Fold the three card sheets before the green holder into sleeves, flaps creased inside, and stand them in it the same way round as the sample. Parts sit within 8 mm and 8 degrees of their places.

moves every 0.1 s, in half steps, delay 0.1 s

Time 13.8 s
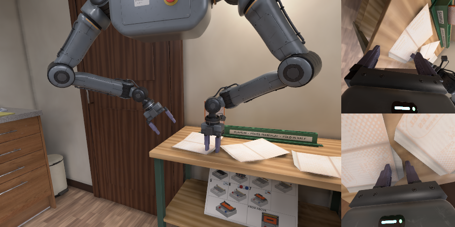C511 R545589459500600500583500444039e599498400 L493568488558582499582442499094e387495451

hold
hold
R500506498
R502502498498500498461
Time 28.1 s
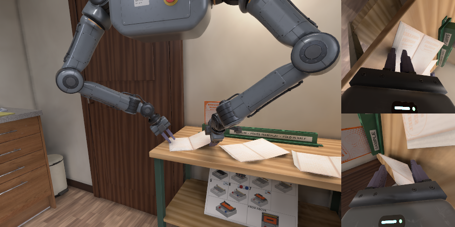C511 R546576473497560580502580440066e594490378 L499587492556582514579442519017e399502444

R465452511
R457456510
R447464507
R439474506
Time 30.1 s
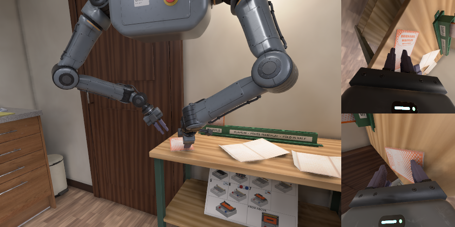C511 R516580476497560580502580440065e569501380 L491575498557582502582443503019e389497455

L592504509
R502510500 L602506510e585544514
L602516506e587538511
L592526501e579530510
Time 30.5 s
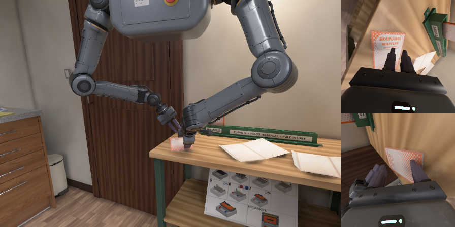C511 R516580476497560580502580440064e569501380 L512576500557582502582443503019e404506459

L568526499e560520508
L543520496e538512504
L518512498
hold
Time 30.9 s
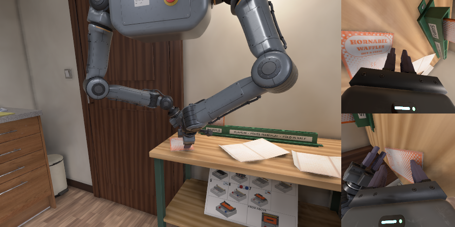C511 R516580476497560580502580440064e569501380 L525581500557582502582443503019e417510461

hold
L498500500
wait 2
L508514503
L514526503
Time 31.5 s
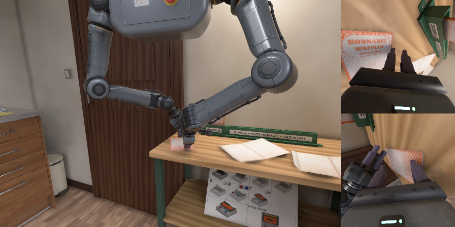C511 R516580476497560580502580440064e569501380 L525582499557582502582443503019e418511461

L510530503
L502530500
L500524500
hold
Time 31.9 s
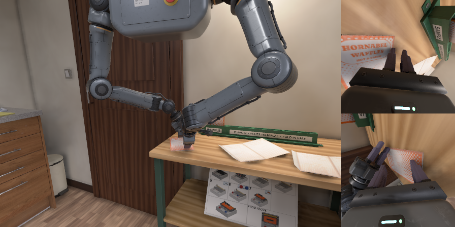C511 R516580476497560580502580440064e569501380 L527586500557582502582443503017e421511462

L500506498
L500490502
L500490522
L500496544
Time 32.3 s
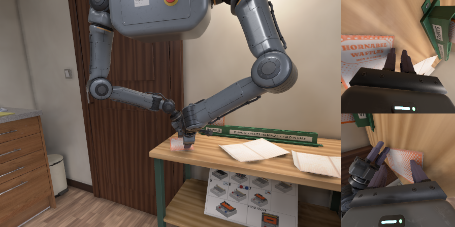C511 R516580476497560580502580440064e569501380 L527586500557582502582443503018e421511463

L499512534
R502506498498500500463 L497524510
R502494498 L498524498e509502495
R504484502 L498524498
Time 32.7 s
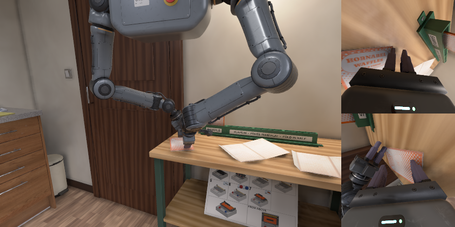C511 R516580476497560580502580440065e569501380 L527586506558582502582442503017e422511467

R512490523494500499500 L498520498
R517504548490500499500 L498518498
R512516561
R503522557
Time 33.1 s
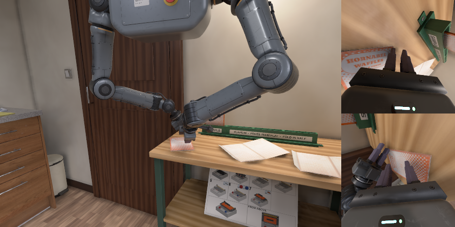C511 R518579481498563577502577437029e570502382 L527586506558582502582442503017e423511466

R501528534
R501528510 L498514498
R502516498 L496498498
R502510498498500500500 L488480497
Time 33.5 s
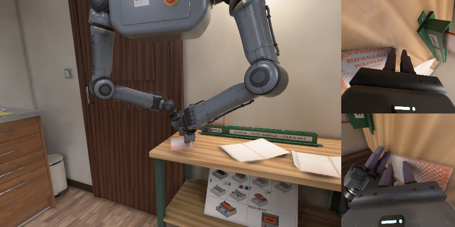C511 R519584489497564577502577436026e568505389 L527586506558582502582442503018e423511466

L455474492
L423474488
L403480484
L403480480500500500525e417468470
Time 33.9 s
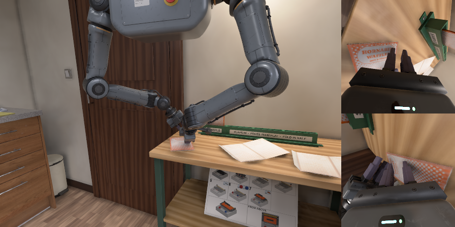C511 R519584489497564577502577436026e568505389 L518582505557582502582443503019e414509464

L409482467500500496500e416462460
L418486452503498492500e417454450
L434488435504494482500e420448432
L453490423505490470500
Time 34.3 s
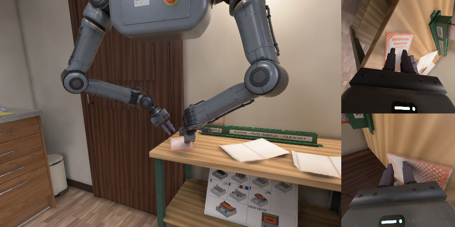C511 R519584489497564577502577436026e568505389 L498578498559581503581441503024e395501455

L466494412507488467500
L471496409507488467500
L473496405507490467500
R500510496 L471496405507490469500
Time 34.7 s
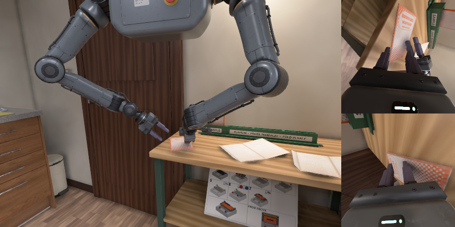C511 R519584489497564577502577436026e568505389 L489576479576564512564424506044e383489438

R495510485496500500500 L471494405507488469500
R489510473492500499500 L471494405507488467500e503474446
R477512451486500499500 L473494405507488467500e513486453
R470512437482500500500 L473498407505488466500e519498466
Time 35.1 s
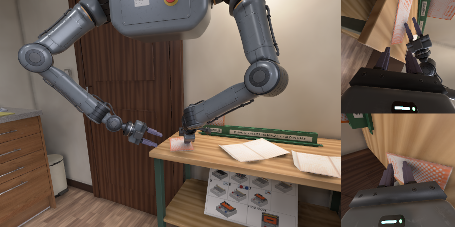C511 R518584488498565576502576435026e567505388 L483575459587544522544410505044e381481425

R467512428480500500500 L476508417505490466500
R467514428480498500500 L482522434507490467500
R468514433480498500500 L494544461507490467500
R472512435480500498500 L504560482507490471500
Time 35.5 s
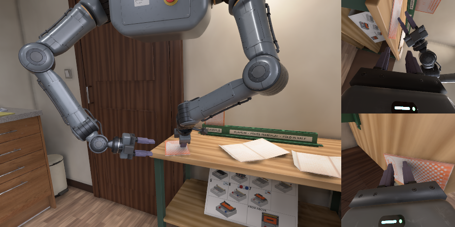C511 R511585475498573568502568427026e564502382 L478577441593520531519402503044e388485421

R477512446484500498500 L506556499504492478500
R480512456488500501500 L504544500502496484500
R487512471 L502526500501498492500
R492510481494498499500
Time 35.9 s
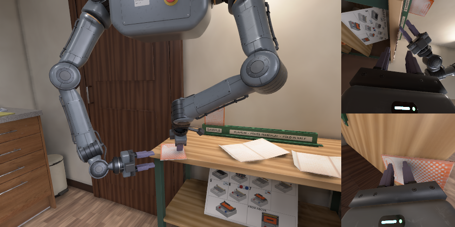C511 R507585466498579561502561421026e561500378 L479588439593501537501400500044e406501429

L496502498
hold
hold
hold
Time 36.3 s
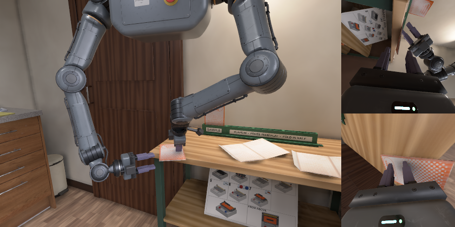C511 R506585464498580560503560420026e560500378 L479589439593500537500400500044e408502430

L498500496
L496500496
hold
R499510492
hold
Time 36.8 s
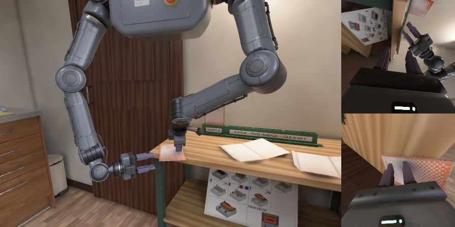C511 R506585464498580560503560420026e560500378 L479589439593500537500400500044e407502430

hold
L516500506
L533500513500500500480
L550498521
L560498524500500498500
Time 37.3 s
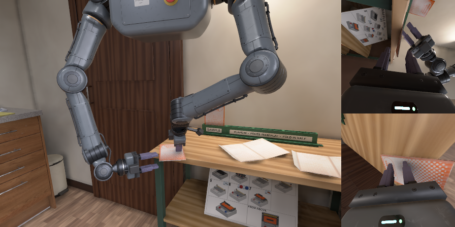C511 R506585464498580560503560420026e560500378 L484589441593500537500400500044e408502430

L560500524
L552502519
L533500511
R501506490498500500518 L518500506500500502476
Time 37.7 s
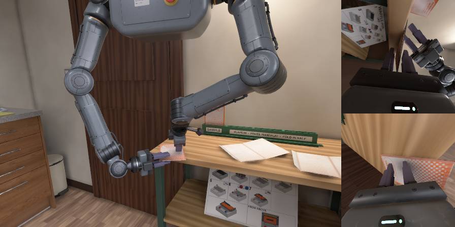C511 R506585464498580560503560420026e560500378 L496589446593499537499400500024e414505431

R509484487 L506500501
R522460482498500502500
R534446483497500508500
R538448486494500518500
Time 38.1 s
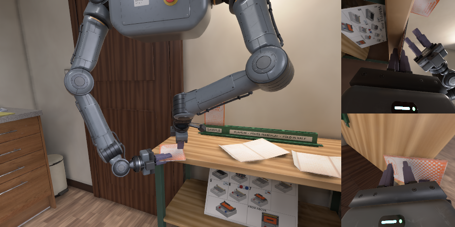C511 R509580462497581559502559419033e563498375 L497589446593500537500400500007e414505431

R540458486491502525500
R538470486489502531500 L500498500
R537474488489502535500 L500484500
R539474488490502537500 L500470500502502500500
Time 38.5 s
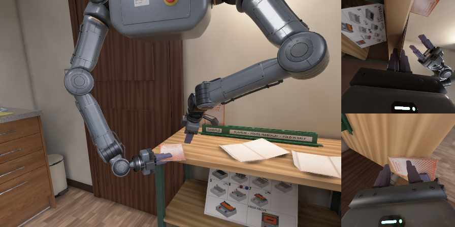C511 R517571459481583553490552415044e581491371 L497588446593500537500400500007e414505431

R540476486488502537500 L500464498506508503500
R539476488489502535500 L500464498512514505500
R537474492489502535500 L502460500518520506500
R537474492488502537500 L506458503521524508500
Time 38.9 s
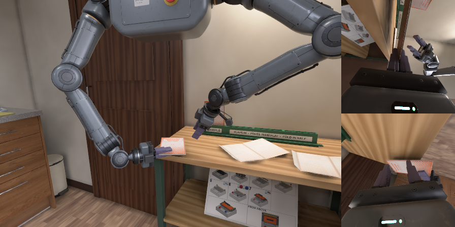C511 R526565456460579547476540412044e604480376 L498580446595501530503400494007e405500429

R539476494488502537500 L513464507523528508500
R539478496488502537500 L519472514523528508500
R540478500486502537500 L520480520523528510500
R540478504489502535500 L520484520523528510500
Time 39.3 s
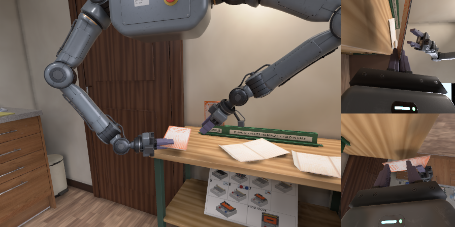C511 R535560455440569541466524409044e620469383 L501573448599504511507403475007e394498438

R539480510489502535500 L522484522523526508500
R539482512489502535500 L524486524523526508500
R541480516489502535500 L524486526523528510500
R540482518489502535500 L523486528523528510500
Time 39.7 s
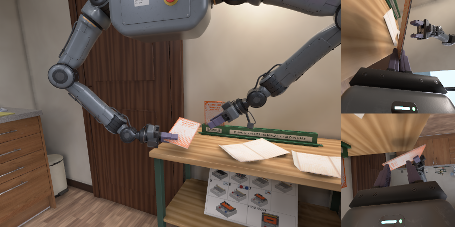C511 R543555457424555536460505408044e627462389 L506570453599511492507410457007e391498450

R540484522488502537500 L525486529523526510500
R540484524488504537500 L525486529523526510500
R539484528491504535500 L523486528523528510500
R539484530491502535500 L523488530521528510500
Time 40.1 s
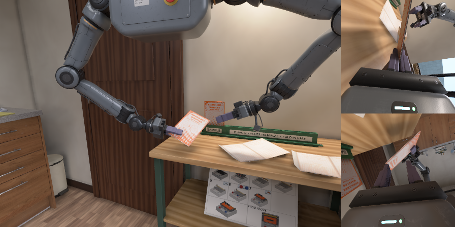C511 R553552462413535534459486410044e628463392 L511567460594522475503420441007e391498463

R541484530489502535500 L523488530521526510500e521506552
R541486530489502535500 L523486528523526508500e523504550
R539488528491502533500 L523488528523528510500e527502555
R535486528491502531500 L523488532523528510500
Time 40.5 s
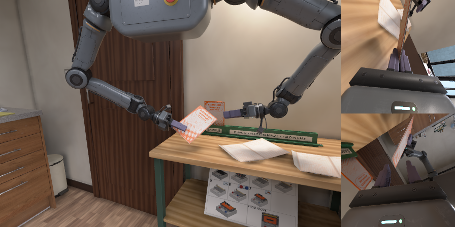C511 R562548468407514533464468412044e626470398 L516564466585535461495431428007e394498475

R530488521491500525500 L523488532523528510500
R521494514494500516500 L523486530521526510500
R509498507497500508500 L521486530521526510500
L521488530523528510500
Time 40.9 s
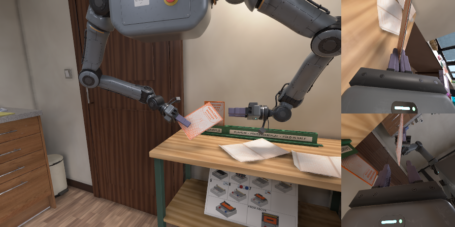C511 R567546473406501534469458415044e625475405 L521561473573549452484443419007e402499488

L521488532523526510500
L519488530519524508500
L514492521516518506500
L509496515512512505500
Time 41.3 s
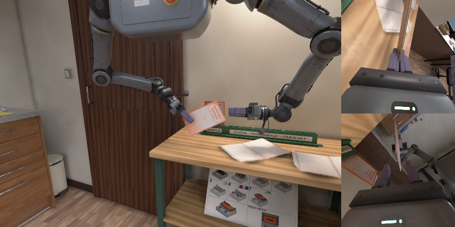C511 R568546473406500533470458415044e625476406 L525558480560561448472456415007e413497501

L505498507
hold
hold
hold
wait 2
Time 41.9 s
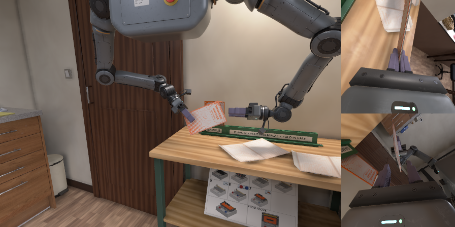C511 R567546472406500533470458415044e625476406 L526558481557564448470458414007e416496504

L502500502
hold
hold
hold
R485500505
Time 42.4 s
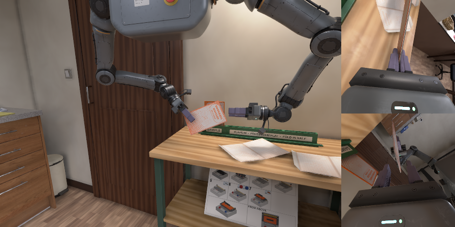C511 R567546472406500533470458415044e625476406 L527558481557564448470458414007e416496504

R469502511500502500480
R450502517
R442502520
R444500521
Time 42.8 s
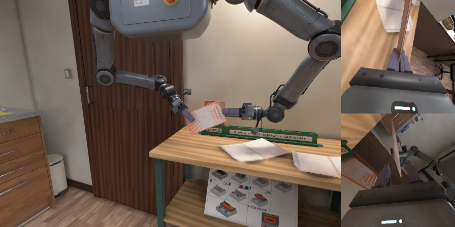C511 R559547475406500534469458415040e623478405 L527558481557564448470458415007e416496504

R452500517
R467502513
R481500506
R494500503
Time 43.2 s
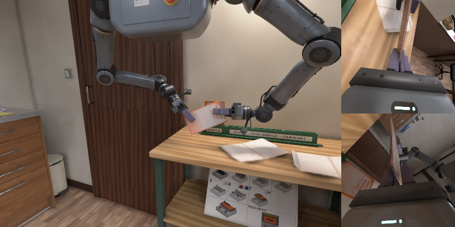C511 R550547479406500534469458415024e619483404 L526558481557564448470458414007e416496504

hold
R500500500
R500500500500500500476
hold
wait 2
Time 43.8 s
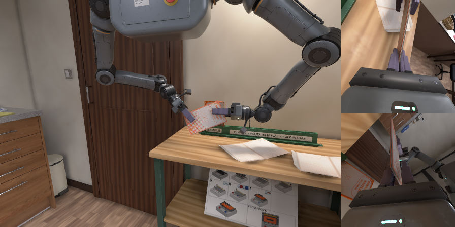C511 R550547479406500534469458415024e619483404 L527558481557564448470458414007e416496504

hold
hold
L500500500500500500537
hold
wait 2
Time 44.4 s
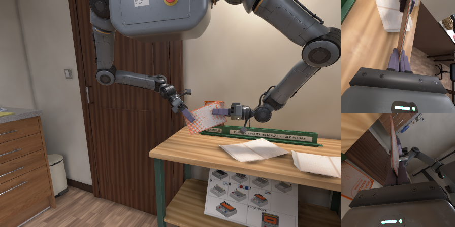C511 R550547479406500534469458415006e619483404 L527558481557564448469458415007e417496504

hold
hold
hold
hold
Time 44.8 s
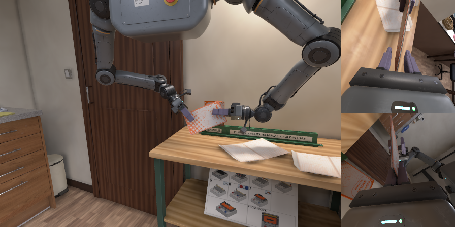C511 R550547479406500534469458415006e619483404 L527558481557564448470458415042e417496504

R502498500 L498496502
R512488497 L487484513
R522478496 L473470526500500500474
R532472501499500492500 L458462536500498502500
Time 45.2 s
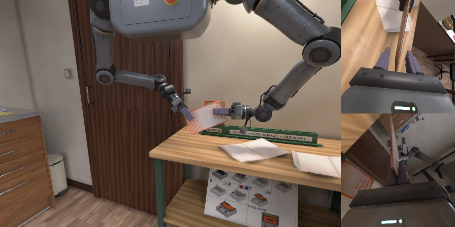C511 R551546478406500534469458415006e619482404 L525557482557564448470458415044e415495505

R536474505498498484500 L450462537498494502500
R533480511499496474500 L461478526493484505500
R529486515499496468500 L477498510487474509500
R530490517497496466500 L486510501487468511500
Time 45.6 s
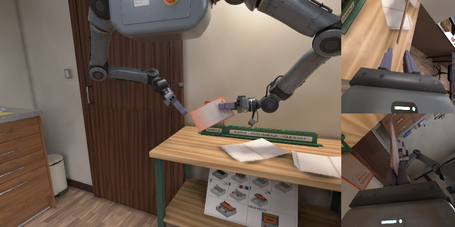C511 R558540480406512533465461415007e625474401 L516550489558564450476455414024e406490506

R530490517497496466500 L484514498487468513500
R528490519497494466500 L482516500487468513500
R530490519498494464500 L482518500487468511500
R532490519498496464500 L480520498487468511500
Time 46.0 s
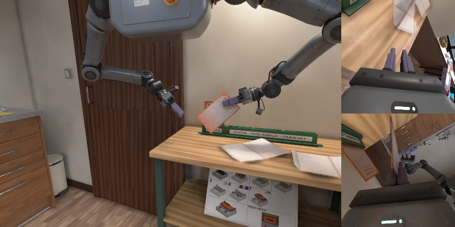C511 R564538484412537529459470414007e630465402 L513552489564565458501445416018e399490500

R532488519497496466500 L482518498487466511500
R530488519497494466500 L482518500489466511500
R530488517497494466500 L482518500489468511500
R532490517498496464500 L480518500487468513500
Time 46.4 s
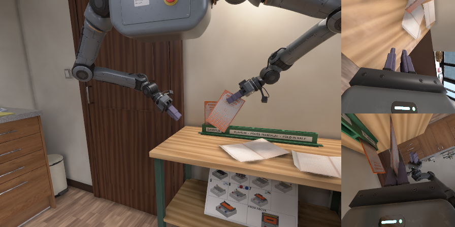C511 R571536488424560525455480413007e634457404 L508556489567567469526439425018e392490492

R532490517498496464500 L482518498487468511500
R530490519497494466500 L480518498487468511500
R528492519497494466500 L478518500487468513500
R528494519497496466500 L480518500489468513500
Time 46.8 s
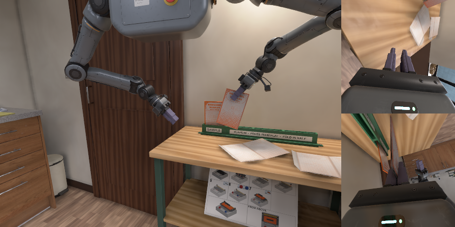C511 R579533492442579522454491411007e636455408 L504560489568570478548435441018e387489486

R530496521497496466500 L482520498489468511500
R535504536498496478500 L480520498487468511500
R539510552499498490500 L478518500487468511500
R533514551 L478518500489466511500
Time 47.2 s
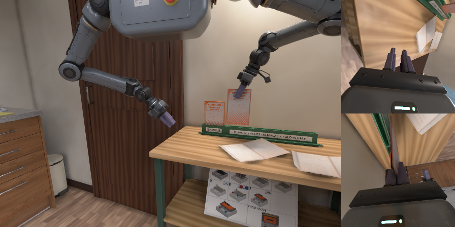C511 R585533497461590519456500410007e635460416 L500565489565575488566435462018e384489481

R521516536 L480518498489466513500
R508512517 L480518496487470511500
L482518500489472509500
L484514500491478509500
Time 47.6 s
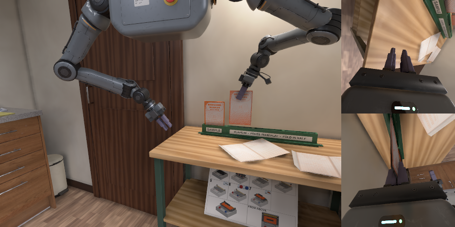C511 R590536506462591519456500410006e633465422 L495568488561579496578439486018e382489476

L490508499493486505500
L496504500498492502500
hold
hold
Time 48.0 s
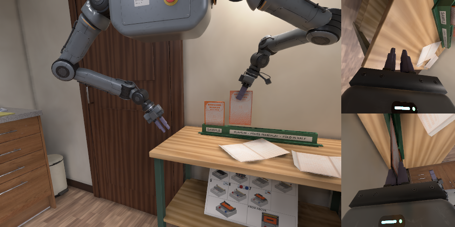C511 R590536506462591519456500410006e633465422 L493571488558582499582442499018e381489473

hold
R500508500
R500518500
R500522500
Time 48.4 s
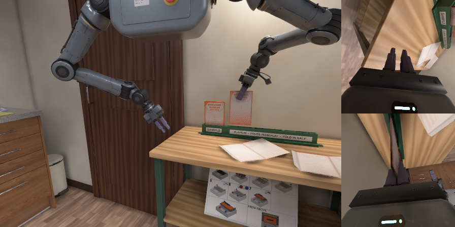C511 R590537506462591519456500410006e633465422 L493571488558582500582442499018e381489473

R500522500
R502520500
R502520500
R500522500
